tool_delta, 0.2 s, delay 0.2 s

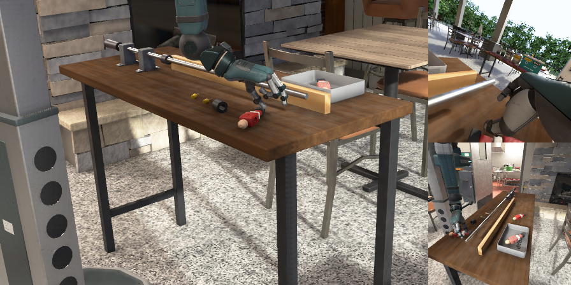R 121 396 1344, 42 90 14, 77 -27 -58, 29, tips 15 16 124, 15 77 125, 6 43 74. Base. Camera 442, -2 34 94, 100 6 0

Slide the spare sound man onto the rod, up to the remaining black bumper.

R485474469523489507499t500499500i500500500m500500500 B500500500
